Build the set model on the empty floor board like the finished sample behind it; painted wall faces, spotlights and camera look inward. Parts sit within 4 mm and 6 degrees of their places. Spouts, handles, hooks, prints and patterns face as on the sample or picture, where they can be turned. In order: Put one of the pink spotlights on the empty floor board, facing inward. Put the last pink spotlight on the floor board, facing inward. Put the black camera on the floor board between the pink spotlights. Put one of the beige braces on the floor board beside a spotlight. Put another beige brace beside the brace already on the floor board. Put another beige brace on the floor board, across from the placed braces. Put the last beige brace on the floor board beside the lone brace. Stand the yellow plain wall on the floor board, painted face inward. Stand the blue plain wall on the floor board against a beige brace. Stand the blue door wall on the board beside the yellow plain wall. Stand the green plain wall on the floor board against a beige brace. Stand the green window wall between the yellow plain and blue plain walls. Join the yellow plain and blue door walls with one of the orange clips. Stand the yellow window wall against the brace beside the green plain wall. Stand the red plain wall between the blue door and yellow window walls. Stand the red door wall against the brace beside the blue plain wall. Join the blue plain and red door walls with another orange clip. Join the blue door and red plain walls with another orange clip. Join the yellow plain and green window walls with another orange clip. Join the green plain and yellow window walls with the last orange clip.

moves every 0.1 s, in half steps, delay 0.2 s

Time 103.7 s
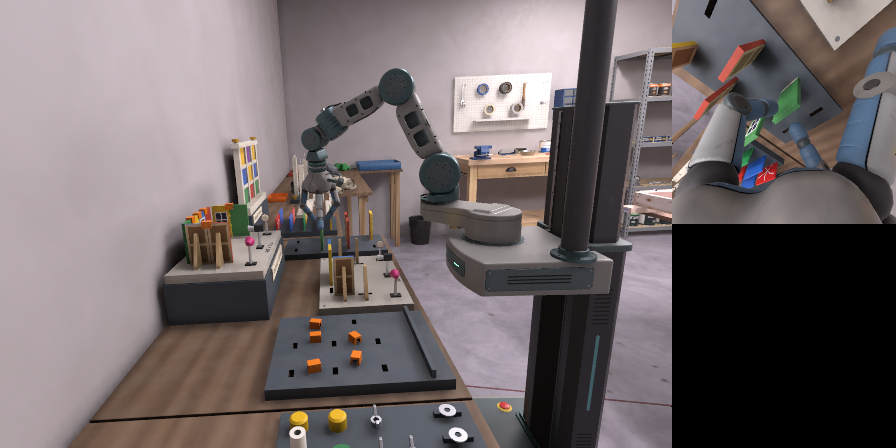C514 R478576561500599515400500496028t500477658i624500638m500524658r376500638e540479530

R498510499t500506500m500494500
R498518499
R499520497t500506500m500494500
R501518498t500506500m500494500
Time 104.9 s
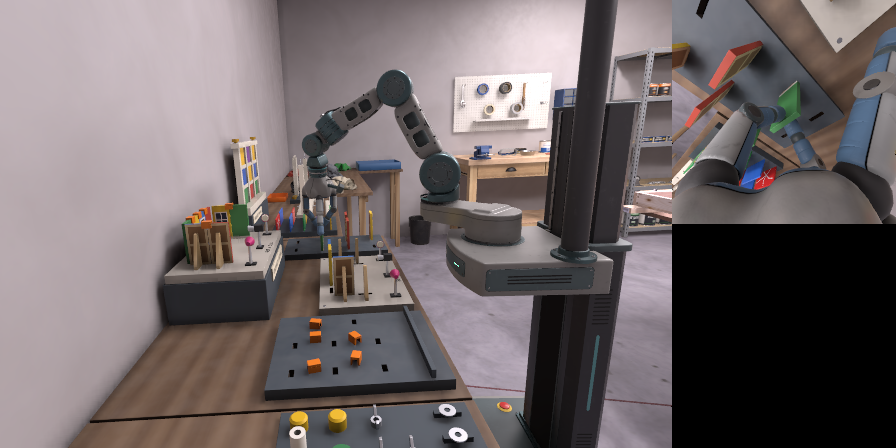C514 R478580561499599516400500496004t500490658i624500638m500512659r377500638e538480531

R501456498502502501500i493500506r507500505
R502440497502510501500i493500505r507500505
R510432485500528500500i493500505r507500505
R518434473498544499500i493500505r507500505e521488483
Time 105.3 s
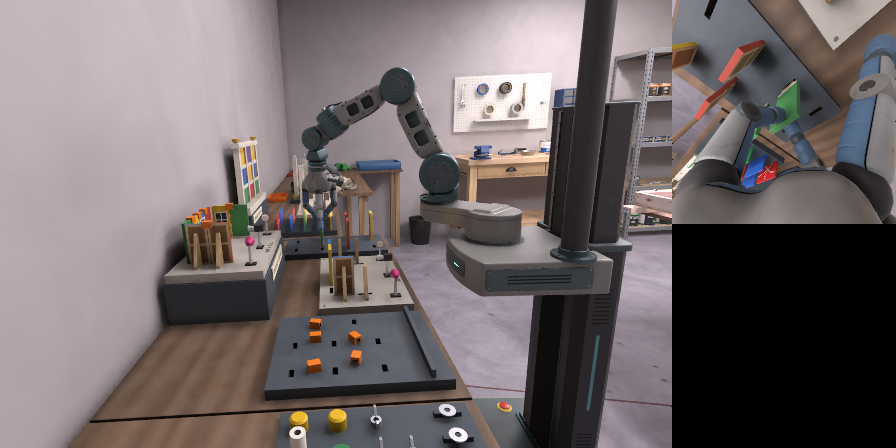C514 R479572560499599516400499499001t500491656i616500645m500511657r385500645e541478529

R527448456500554500500i493500505r507500505e524488478
R538464443501560498500i493500505r507500504
R543472435501562498500i495500503r507500504
R543474432498562499500i499500500r507500504
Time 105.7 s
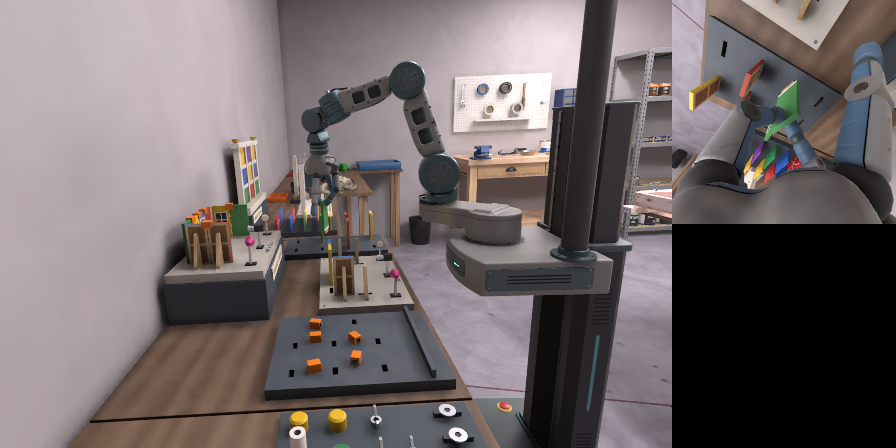C514 R483561554504599515404499530001t500491656i609500650m500511657r392500650e545476526

R543474435498562499500i502500499r507500504
R545472436498562499500i499500500
R543472435498560499500i497500502
R543474435499560497500i498500501
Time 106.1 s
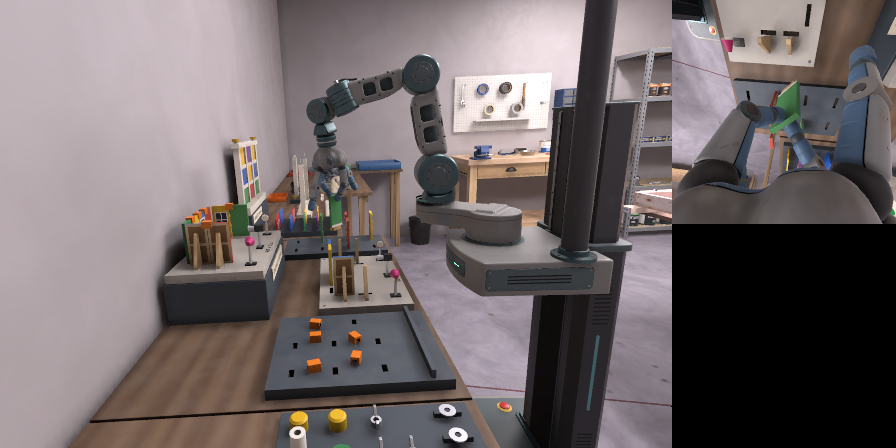C514 R493555540510599512427499569001t500491656i607500652m500511657r400500655e553473520

R542474437499560497500i497500501
R540478440500558500500
R535498451500552500500
R527524463498544499500i496500502
